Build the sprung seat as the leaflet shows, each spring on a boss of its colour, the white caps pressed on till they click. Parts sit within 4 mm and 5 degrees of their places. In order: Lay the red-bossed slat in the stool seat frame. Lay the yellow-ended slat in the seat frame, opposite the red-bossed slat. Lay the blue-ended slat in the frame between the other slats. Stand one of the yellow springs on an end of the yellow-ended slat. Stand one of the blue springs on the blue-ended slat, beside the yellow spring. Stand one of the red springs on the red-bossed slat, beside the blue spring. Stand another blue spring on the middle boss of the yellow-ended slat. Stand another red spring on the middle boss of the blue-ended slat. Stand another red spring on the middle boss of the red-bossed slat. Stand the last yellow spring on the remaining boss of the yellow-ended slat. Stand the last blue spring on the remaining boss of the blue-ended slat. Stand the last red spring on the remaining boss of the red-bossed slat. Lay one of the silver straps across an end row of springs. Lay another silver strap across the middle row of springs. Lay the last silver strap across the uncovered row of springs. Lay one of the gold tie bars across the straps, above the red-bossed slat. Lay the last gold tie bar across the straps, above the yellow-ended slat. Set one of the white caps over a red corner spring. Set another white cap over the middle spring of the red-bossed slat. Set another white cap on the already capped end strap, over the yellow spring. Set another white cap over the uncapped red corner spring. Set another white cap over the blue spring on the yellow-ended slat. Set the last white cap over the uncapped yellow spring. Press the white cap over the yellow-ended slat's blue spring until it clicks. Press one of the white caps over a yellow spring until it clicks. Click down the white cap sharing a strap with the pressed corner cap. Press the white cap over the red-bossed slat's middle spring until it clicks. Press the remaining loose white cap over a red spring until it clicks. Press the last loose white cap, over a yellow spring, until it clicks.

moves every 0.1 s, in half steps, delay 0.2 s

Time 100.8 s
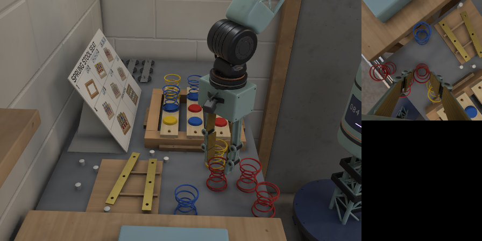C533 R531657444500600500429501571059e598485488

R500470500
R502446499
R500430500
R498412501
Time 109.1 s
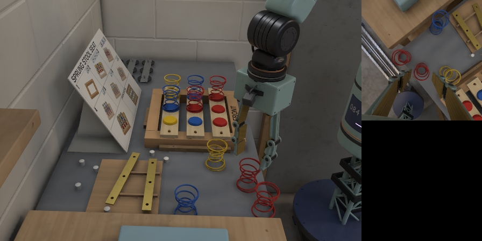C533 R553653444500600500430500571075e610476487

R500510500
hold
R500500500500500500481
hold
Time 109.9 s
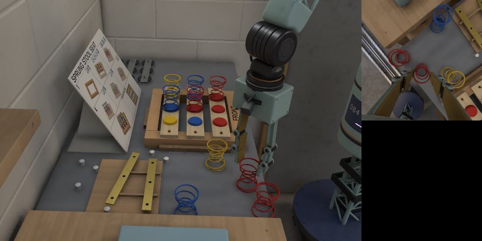C533 R553657443500600500430500571059e609477486

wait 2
R500488500
R500472500
R500448504
R498432511
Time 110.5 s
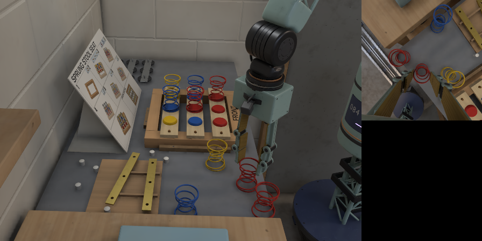C533 R553656444500600500430500571059e610476487

R495420532
R490420553
R485434574499500498500
R483450590
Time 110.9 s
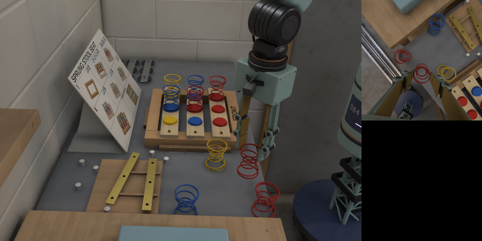C533 R552641448499600500430500571059e617467496

R480464600
R479474604
R477482605
R477488605
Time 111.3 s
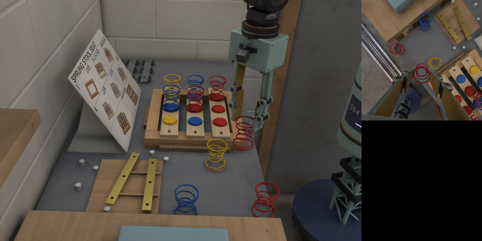C533 R549631467500600498430501571059e619460510

R480492606
R478498607
R478502607
R478502607
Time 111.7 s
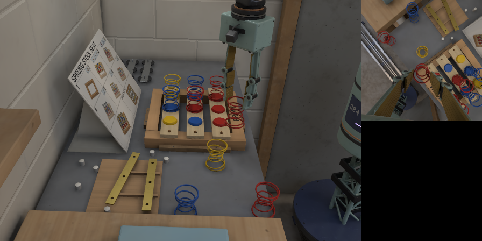C533 R544629488500600498429502571059e617457522

R478500607
R477502605
R480506595
R484514583
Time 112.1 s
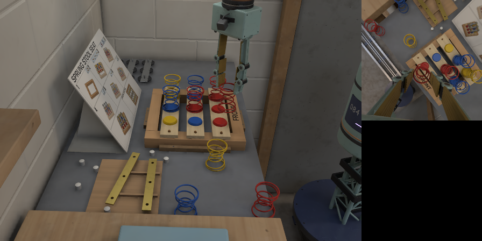C533 R540629510500600498430502571059e615456534

R488532560
R494548534
R497548514
R500536504
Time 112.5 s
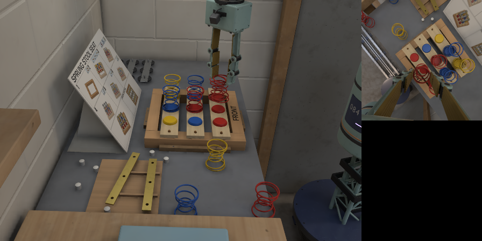C533 R537633526500600498430502571059e610458540

R500518500
R499510498
hold
R500502500
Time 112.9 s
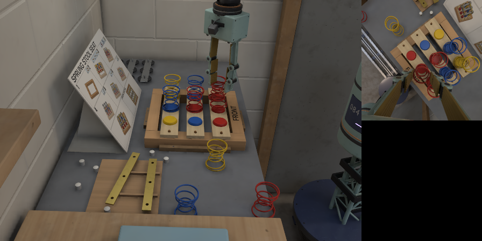C533 R537640527500600500430500571059e607461539

hold
hold
hold
R500502500
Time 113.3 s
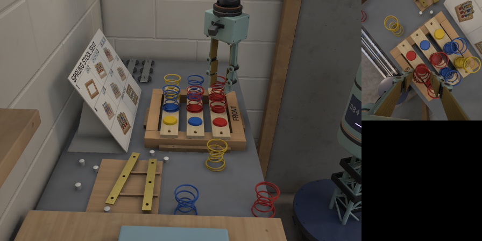C533 R537640527500600500430500571059e606461539

R501504502
R501506502
R500508500
R500512500
R502512499
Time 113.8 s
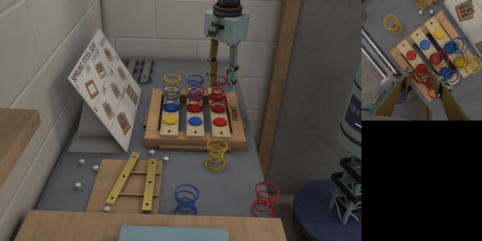C533 R537641527500600500430500571059e606462539

R502508499
R500504500
hold
R500502500
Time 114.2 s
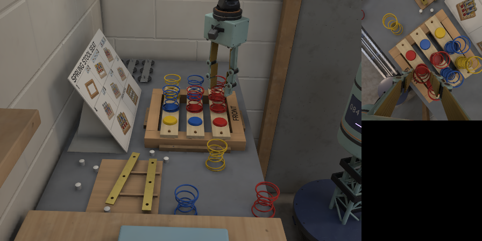C533 R537643527500600500430500571059e604463539

hold
R500500500
R500498500500500500515
hold
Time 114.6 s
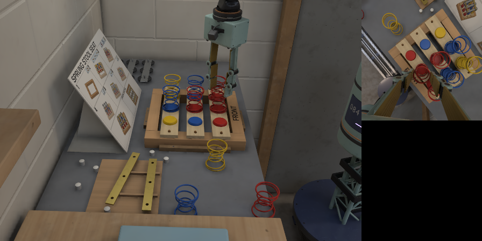C533 R537644527500600500430500571059e604463539

R500500500
hold
hold
hold
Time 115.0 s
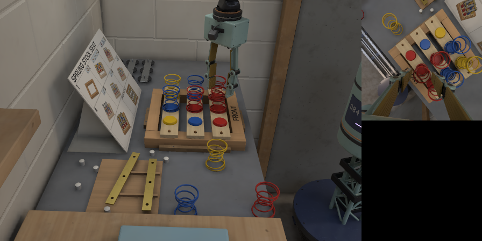C533 R537644527500600500430500571075e604463539

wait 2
R500486500
R500470496
R499458479
R495460459
R492476434
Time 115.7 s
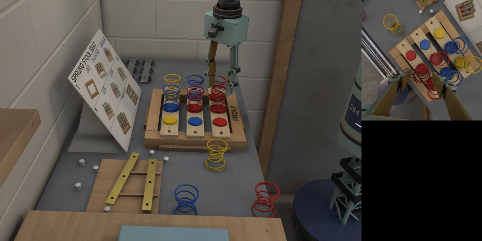C533 R537640526500600500430500571075e608460538

R492494416
R492506398
R489508391
R490508388
